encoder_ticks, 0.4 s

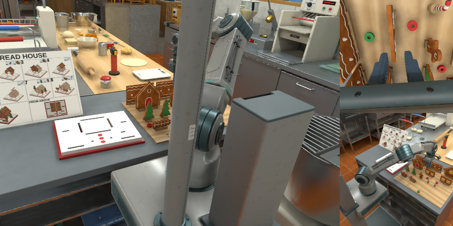R joints -122 -53 -125 81 -44 69 91, 593 -264 127, 0 1 -100, -100 -2 0, 26. Torso joints 572. Base. Camera -429 406 603, 75 -47 -46, -50 -86 8
656,1444,621,2969,1548,2830,3079,26,572,0,0,2048

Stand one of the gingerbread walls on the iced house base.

650,1424,622,2965,1529,2823,3103,26,572,0,0,2048
